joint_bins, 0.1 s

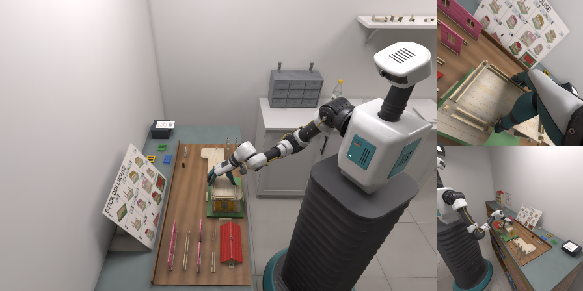R joints -9 33 117 7 -77 43, 396 -401 127, -1 -2 -100, 87 -48 0, 96, tips 15 -10 124, 22 108 123, 4 106 125, -13 106 122, -28 102 104. Torso joints 457. Base. Camera 867 393 1119, -38 -67 -63, -87 49 0

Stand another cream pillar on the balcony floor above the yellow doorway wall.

128 130 131 130 125 129 255 128 127 127 128 128 128 128 128 128 128 128 128 128 129 127 128 128 128 128
